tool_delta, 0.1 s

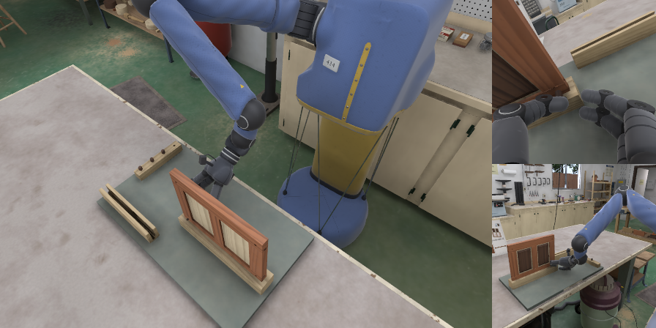R -182 829 522, -58 55 -60, -47 38 80, 17, tips 0 -20 158, 15 20 160, -15 19 160. Base. Camera 890, -2 77 64, 100 3 0

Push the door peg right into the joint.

R501500500500500500501t500499500i500500500m500500500 B500500500
